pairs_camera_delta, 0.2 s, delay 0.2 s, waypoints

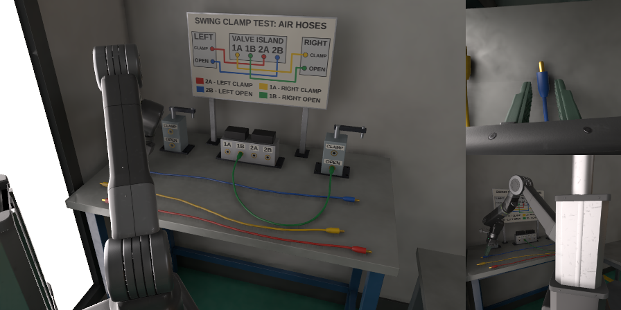R -351 31 1338, -39 74 55, 27 -47 84, 28. Base. Camera 1562, -2 -87 -49

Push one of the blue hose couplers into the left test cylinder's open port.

position x=-7 y=+13 z=+9 rotation rx=+0.0 ry=-0.5 rz=-0.3 | base forward=+1 left=+0 turn_left=+0.0
